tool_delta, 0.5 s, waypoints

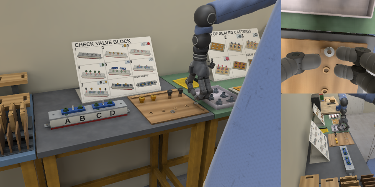R 258 471 1062, 0 100 0, 39 0 -92, 20, tips 0 -22 159, 15 20 160, -15 20 160. Camera 520, 0 39 92, 100 0 0

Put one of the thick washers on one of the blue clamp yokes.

R499501533501501500500t500500500i500500500m500500500
